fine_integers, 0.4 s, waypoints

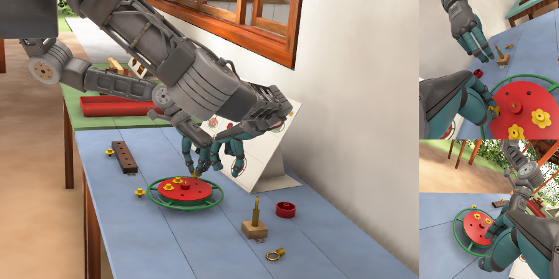R 473 -189 136, 0 3 -100, -26 96 3, 40, tips 15 19 125, 24 74 125, 7 74 125, -10 40 66. L 469 -52 84, 1 -4 -100, -50 86 -4, 5, tips 15 -35 124, 24 -54 126, 6 -56 125, -10 -43 56. Base. Camera -281 -1199 640, 54 78 -32, 83 -55 6
47350,-18921,13627,-4155,31091,485,3981,1496,1947,12482,2402,7426,12541,652,7431,12548,-975,3983,6602,46902,-5249,8395,-8137,30297,-680,528,1493,-3493,12447,2390,-5416,12588,576,-5624,12512,-1025,-4285,5565,0,0,0

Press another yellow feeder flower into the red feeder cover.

47305,-18849,13599,-4157,31095,505,3984,1488,1959,12482,2400,7430,12538,647,7517,12551,-979,4010,6576,47172,-5568,7895,-8139,30259,-707,0,1718,-4861,12036,2221,-4707,12363,556,-5057,12240,-1023,-4257,5541,8,8,1
